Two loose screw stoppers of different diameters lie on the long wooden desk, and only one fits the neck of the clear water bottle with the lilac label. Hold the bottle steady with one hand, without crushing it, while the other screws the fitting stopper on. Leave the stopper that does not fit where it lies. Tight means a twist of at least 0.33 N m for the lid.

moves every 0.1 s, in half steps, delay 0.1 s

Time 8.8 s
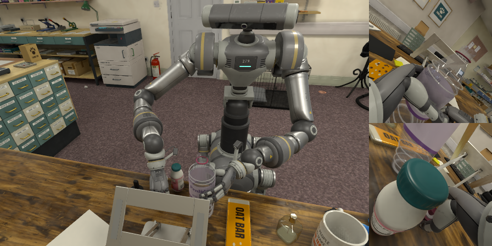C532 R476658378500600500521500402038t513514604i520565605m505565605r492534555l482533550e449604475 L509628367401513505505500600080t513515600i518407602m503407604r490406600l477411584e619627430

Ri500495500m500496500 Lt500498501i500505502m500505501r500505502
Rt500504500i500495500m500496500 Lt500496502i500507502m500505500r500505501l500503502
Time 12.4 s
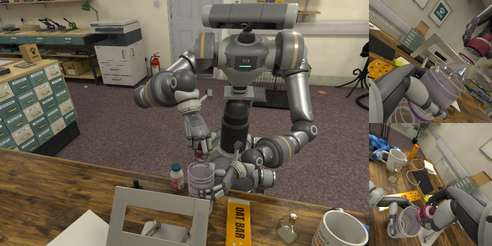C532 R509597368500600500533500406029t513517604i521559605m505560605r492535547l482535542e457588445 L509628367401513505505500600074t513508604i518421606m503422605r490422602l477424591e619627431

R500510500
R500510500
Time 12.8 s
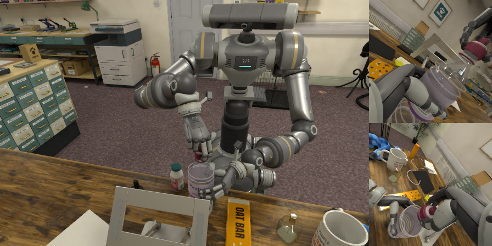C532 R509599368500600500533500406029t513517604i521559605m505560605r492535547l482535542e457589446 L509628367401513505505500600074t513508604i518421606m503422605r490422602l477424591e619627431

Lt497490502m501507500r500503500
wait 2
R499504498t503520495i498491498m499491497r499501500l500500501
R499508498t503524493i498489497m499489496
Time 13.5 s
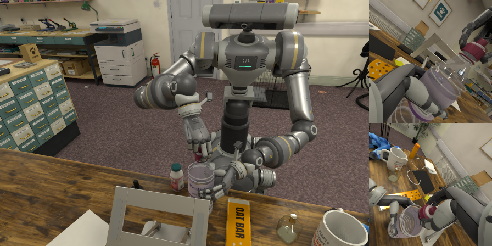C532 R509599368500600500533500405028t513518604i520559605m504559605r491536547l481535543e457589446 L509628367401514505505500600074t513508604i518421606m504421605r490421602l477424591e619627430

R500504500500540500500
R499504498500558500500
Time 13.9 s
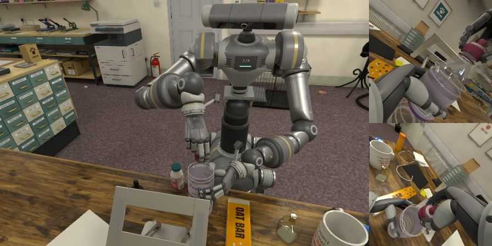C532 R509600368500600500499500400028t514518604i520559605m505560605r491536547l481535543e460589443 L509628367401514505505500600074t513508604i518421606m504421605r490421602l477424591e619627430

R500506500500598500500e526456454
R500504500500600500500e525432453 L499502498
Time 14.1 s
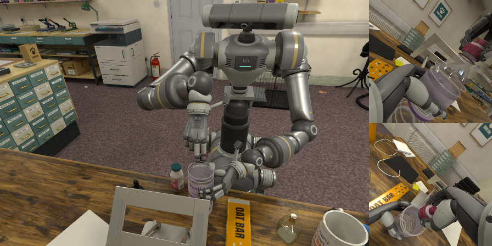C532 R509600368501600500465500406028t514519604i520559605m505560605r491536547l481535543e463585438 L509628367401513505505500600074t513508604i518421606m504422605r490421602l477424591e619627430

R500504500502600499500e533424450 Lt498490502i500503500l500501500
R502506499502598499500e537406450
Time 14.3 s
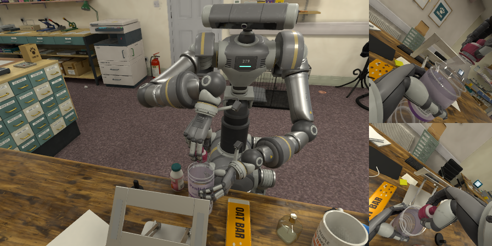C532 R509600368501600500433500426028t514519604i520559605m505560605r491536547l481535543e466577433 L509628367401513505505500600074t513508604i518421606m504422605r490422602l477424591e619627430

R502506499503596501500e542384457
R498506501503598501500e552382462
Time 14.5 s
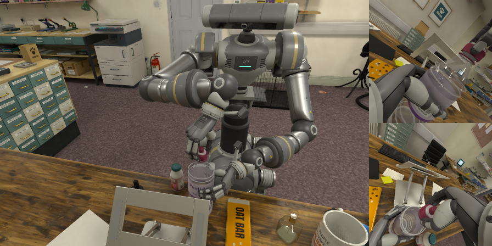C532 R509600368501600500411501454028t513519604i520559605m505560605r491536547l481535543e471564428 L509628367401513505505500600074t513509604i518421606m504422605r490422602l477424591e619627430

R498504501500600500500e563402467
R498504501500602500500e566426472 L499502498
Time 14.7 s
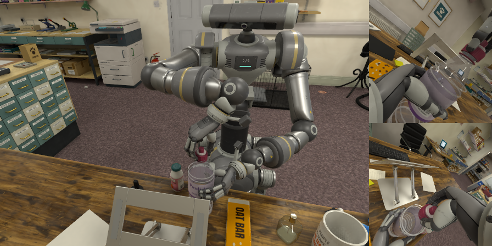C532 R509600368500600500401500490028t513519604i520559605m505560605r491536547l481535543e477553425 L509628367401513505505500600074t513509604i518422606m504422605r490422602l477424591e619627430

R500504500502602499500t501523493l500500499e568448476
R501504502502600499500e563466480
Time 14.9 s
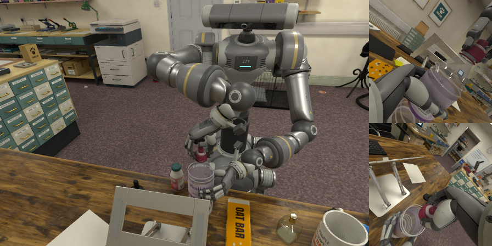C532 R509600368500600500404500527028t514519604i520559605m506560605r491536547l481535543e484547422 L509628367401513505505500600074t513509604i518422606m504422605r490422602l477424591e619627430

R500504500500588500500e550480484
R502504499499570498500e536490489
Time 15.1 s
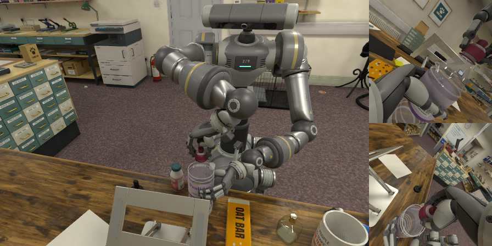C532 R508600368499600500420500560028t513519604i520559605m506560605r491536547l481535542e490545420 L509628367401513505505500600074t513509604i518422606m504422605r490422602l477424591e619627430

R502504499499544498500
R503504501502518499500
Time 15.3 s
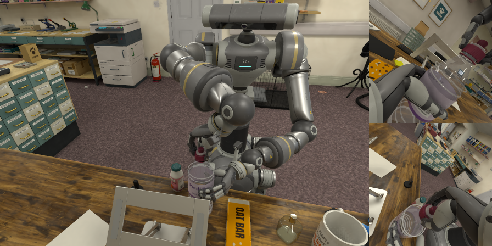C532 R508600368500600499436500577028t513519604i520559605m506560605r491536547l481535542e492544420 L509628367401513505505500600074t513509604i518422606m504422605r490422602l477424591e619627431

R503504501502504499500
R502504499
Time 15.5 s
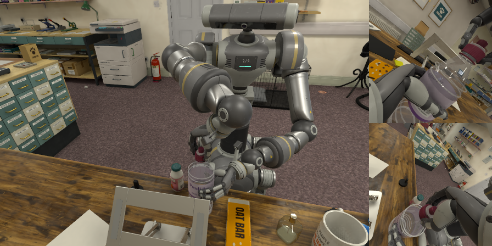C532 R509600368499600500439499579028t513519604i520559605m506560605r491536547l481535542e493545419 L509628367401513505505500600074t513509604i518422606m504422605r490422602l477424591e619627431

R502504499499500498500
hold
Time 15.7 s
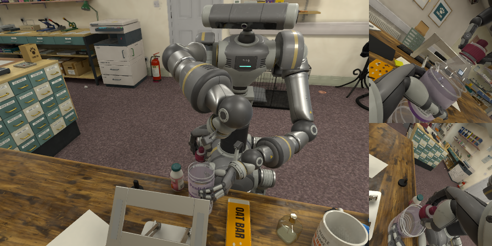C532 R509600368499600500439500580028t513519604i520559605m506560605r491536547l481535542e493545419 L509628367401513505505500600074t513509604i518422606m504422605r490422602l477424591e619627431

hold
Rt501512497i499494499m499493498e504492501
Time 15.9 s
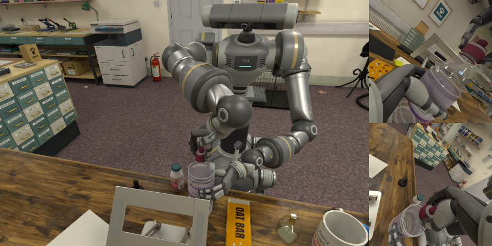C532 R509600368499600500440500580028t513519604i520559605m506560605r491536547l481535542e493545419 L509628367401513505505500600074t513509604i518422606m504422605r490422602l477424591e619627431

Rt500501500i500499500m500499500
Rt500499500i500501500m500501500e504492501
